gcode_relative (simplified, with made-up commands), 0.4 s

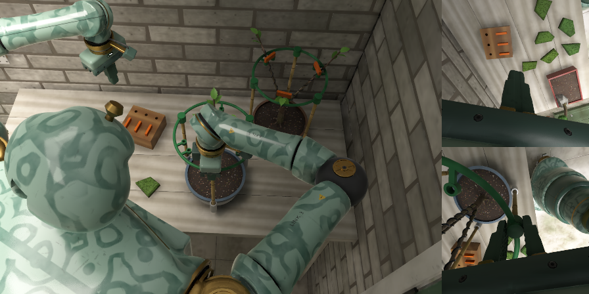R 352 -25 302, -1 0 -100, -88 -47 0, 22. L 421 326 380, 0 0 -100, -99 15 0, 0. Base. Camera -48 -284 1218, 44 26 -86, 51 -86 0

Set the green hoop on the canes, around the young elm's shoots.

T1 G91 G1 X-0.3 Y0.2 Z-1.8 A0.0 B0.0 C0.0 S46.0
